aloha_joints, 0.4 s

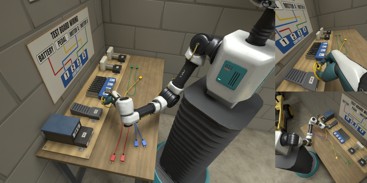R joints 16 6 87 -54 -103 143, 431 -436 129, 45 -58 -68, -79 -62 1, 6, tips 16 32 124, 15 62 125, 6 45 63, -10 43 55, -22 42 50. Torso joints 427. Base. Camera 700 128 782, -50 -54 -68, -77 64 6
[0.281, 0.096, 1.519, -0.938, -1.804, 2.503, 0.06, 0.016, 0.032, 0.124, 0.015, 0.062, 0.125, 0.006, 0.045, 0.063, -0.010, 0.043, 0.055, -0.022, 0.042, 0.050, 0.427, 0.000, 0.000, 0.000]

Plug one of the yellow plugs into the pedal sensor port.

[0.306, 0.110, 1.450, -0.911, -1.778, 2.555, 0.00, 0.017, 0.047, 0.119, 0.018, 0.045, 0.119, 0.006, 0.045, 0.063, -0.010, 0.044, 0.055, -0.021, 0.042, 0.051, 0.427, 0.000, 0.000, 0.000]
